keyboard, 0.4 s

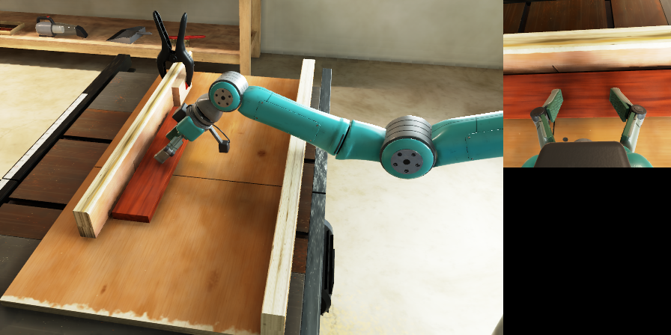R -210 645 903, -69 71 9, 15 2 99, 83. Camera 1614, 0 62 79, 100 0 0

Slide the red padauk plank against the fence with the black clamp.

> a11 w17 j1 x2
